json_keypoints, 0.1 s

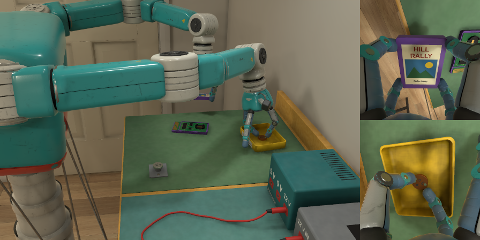R 640 -139 824, 16 -20 -97, -59 76 -25, 20, tips 0 -18 122, 88 0 115, 0 15 121, -88 0 115. L 529 72 859, -7 -20 -98, 41 -90 15, 80, tips 0 48 123, 43 0 123, 0 -45 123, -46 0 123. Base. Camera 224 -931 1329, 20 86 -47, 97 -23 -1
{"right": {"points": [621.0, -115.1, 939.8, 651.6, -154.3, 828.8, 628.2, -124.1, 818.8], "thumb": [0.0, -18.0, 121.8], "index": [88.1, 0.0, 114.8], "middle": [0.0, 14.9, 121.1], "ring": [-88.1, 0.0, 114.9]}, "left": {"points": [537.4, 96.2, 976.6, 549.0, 27.4, 866.9, 508.0, 117.0, 851.7], "thumb": [0.0, 48.4, 122.9], "index": [43.2, 0.0, 122.8], "middle": [0.0, -44.7, 122.8], "ring": [-46.4, 0.0, 122.8]}, "base": [0.0, 0.0, 0.000]}

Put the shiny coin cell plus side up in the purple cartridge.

{"right": {"points": [620.6, -114.6, 955.2, 655.5, -159.3, 846.0, 623.5, -118.0, 832.3], "thumb": [0.0, -23.0, 123.0], "index": [95.7, 0.0, 109.1], "middle": [0.0, 22.9, 123.1], "ring": [-96.1, 0.0, 107.9]}, "left": {"points": [537.4, 96.2, 976.6, 546.0, 34.1, 865.8, 511.0, 110.4, 852.9], "thumb": [-1.0, 23.3, 118.0], "index": [7.2, -3.0, 110.9], "middle": [-7.0, -3.8, 107.9], "ring": [-4.4, -3.0, 107.8]}, "base": [-0.1, 0.0, 0.000]}
